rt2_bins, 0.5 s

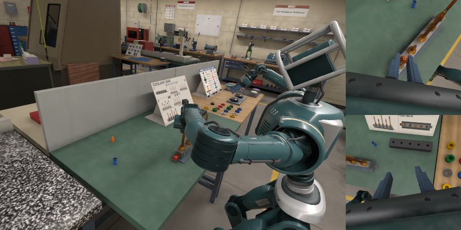R 400 -405 265, 58 21 -79, 35 -94 1, 50. L 453 135 159, 33 -56 -76, -87 -49 -2, 16. Base. Camera 116 833 586, 46 -78 -42, -83 -54 10

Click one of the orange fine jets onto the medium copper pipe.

0 128 128 128 128 128 128 139 128 128 120 128 128 128 254 128 128 128
